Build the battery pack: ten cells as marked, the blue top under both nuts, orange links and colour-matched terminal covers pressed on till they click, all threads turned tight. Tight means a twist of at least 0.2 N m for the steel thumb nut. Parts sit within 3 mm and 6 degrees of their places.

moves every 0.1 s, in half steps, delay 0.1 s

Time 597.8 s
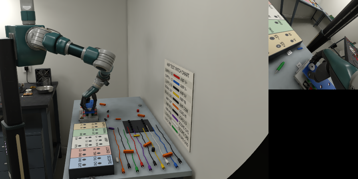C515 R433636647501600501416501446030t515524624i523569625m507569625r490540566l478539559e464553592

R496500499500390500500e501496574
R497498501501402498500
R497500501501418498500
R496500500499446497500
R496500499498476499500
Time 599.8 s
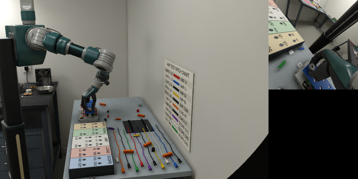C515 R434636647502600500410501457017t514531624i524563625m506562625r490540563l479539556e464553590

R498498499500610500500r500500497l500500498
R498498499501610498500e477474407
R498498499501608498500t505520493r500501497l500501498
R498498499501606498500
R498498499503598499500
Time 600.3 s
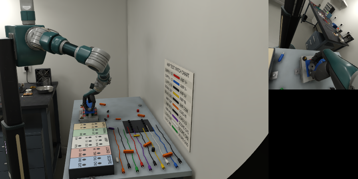C515 R434636646501600498414502552017t514531624i524563625m506562625r490540559l479540553e458549567

R496498499503582499500i498487496r500501499l500501499
R496498499501570498500e475496456
R496498499501564498500
R494498500501562498500t502519494r499501499l500501499e471516465
R494498500501562498500
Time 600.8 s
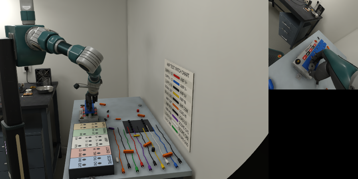C515 R434637646500600499471501596017t516531624i524564625m507562625r490541557l478541552e451547554

R494498500499566497500
R496498500499574497500
R496498500501582498500
R497498501501592498500
R497498501501602498500
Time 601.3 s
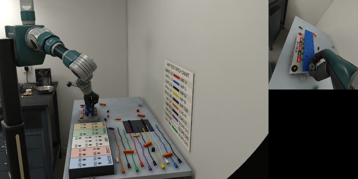C515 R434637646500600499534501594017t515531624i524563625m507562625r490542556l478542551e444555549

R497498501501610498500
R497498501499610497500t504520493r500501500
R497498501499598497500
R497498501498580499500e461580556
R497496501498552499500t503521493m499492497
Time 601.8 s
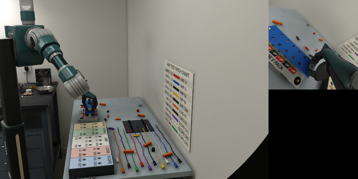C515 R433637646500600500596500529017t515530624i524562625m507561625r490543556l478542551e433581559

Rt503520493i498489496m499493497
R497498501t503518494i498490497m500494498
Rt503515495i498491497m500495498
R497498501500500500500
Rt501507498i499496499m500498499
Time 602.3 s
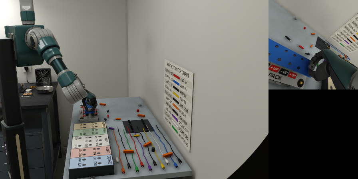C515 R433636646500600500600500506017t515530624i524563625m506561625r490543556l478542551e430587564

R497498501500498500500t499500500i501500500m499500500
R497498501500488500500t500499500i500501500m500501500
R497498501500476500500t500499500i500502500m500502500
R497498501501450498500t500499500i500502500m500503500
R497500501501422498500t500497500i500504500m500504500
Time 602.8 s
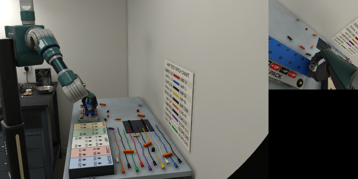C515 R434636646500600500599500514021t515527624i524564625m506563625r490543556l478542551e431585562

R498500499500402500500t500496500i500504500m500505500r500499502l501498503e551390443
R496500499499394502500t500498500r500498506l501497504
R496498499499394502500r500499504l500499504
R496498500502396501500l500499502
R497498501502406501500r500500502l500500502
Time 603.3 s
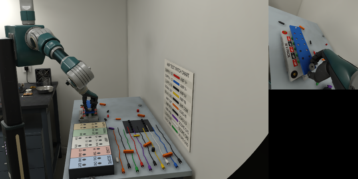C515 R434637646500600498556501583030t515524624i524569625m506569625r490541561l478540555e442562551

R498498499502420501500
R499498502502430501500r500500502l501500502
R499498502502436501500r500500502
R499498502500438500500r500500502l500500502e530470527
R498498499500440500500r500500502l500500502
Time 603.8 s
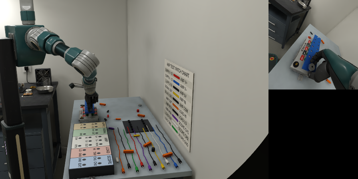C515 R434637646501600499487501599030t515524624i524569625m506569625r490541563l479540557e448549552

R497498501499438502500
R496500500499432502500r500499501
R495500502500422500500r500499501
R495498502500412500500
R495498502500400500500
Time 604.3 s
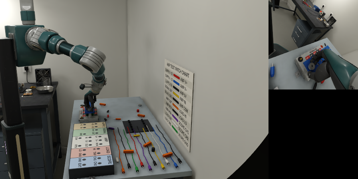C515 R434637646502600499433502575030t515524624i524569625m506569625r490540566l478539559e455548560

R495498502499392502500e529520580
R495500502499390502500
R496500500500390500500
R496500499500390500500e518512591
R496498499499390497500
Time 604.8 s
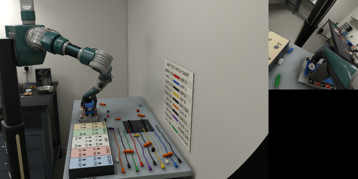C515 R434636647501600500401501490030t515524624i524569625m506569625r490540566l478540559e461553581

R498500499499390497500
R496502500499390497500e507498585
R496500500499390497500e506488582
R498500499501396498500
R498500499500414500500e500488549
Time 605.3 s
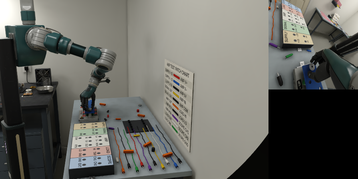C515 R433636647501600501454502411030t515524624i524569625m506569625r490540566l478540559e464553603

R496500499498438499500
R496498500498468499500
hold
R498500499
R498500499501500498500
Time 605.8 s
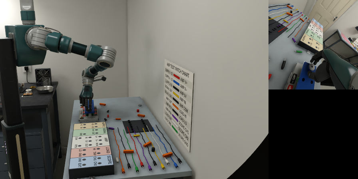C515 R433636647501600501500501400030t515524624i524569625m506569625r490540566l478540559e465551611

hold
hold
R496500500500504500500t500505500i500495500m500496500
R496500500500506500500
R496500499500516500500t500505500i500495500m500495500
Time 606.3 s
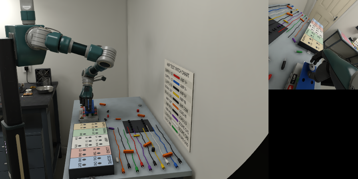C515 R433636647501600501500501400028t515525624i524568625m506568625r490540566l478540559e464551611

R498500499500530500500t500505500i500495500m500495500
R498500499500558500500t500500499i500494500m500495500
R497500501500586500500t501502500i500499500m501500500
R497500501500602500500t502510497i499496498m500497498r500500499l501500499e502504436
R497500501502608501500t503519494i498493497m500493496r500500497l501500497
